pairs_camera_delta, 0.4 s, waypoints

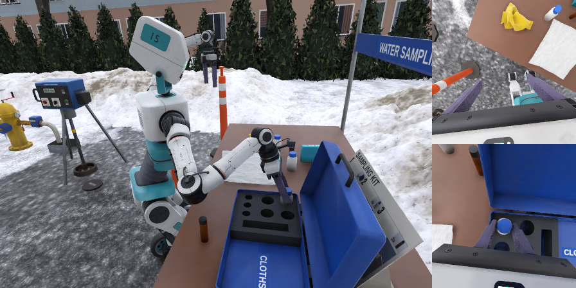R 269 195 964, 42 86 28, -26 41 -87, 45. L -34 -363 1514, 5 91 41, 39 36 -85, 128. Base. Camera 667, -5 -91 -42

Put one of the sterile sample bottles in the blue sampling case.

R: position x=+0 y=+1 z=+0 rotation rx=+0.0 ry=+0.0 rz=+0.1 grip=+12 | L: position x=+0 y=+0 z=+0 | base forward=+0 left=+0 turn_left=+0.0
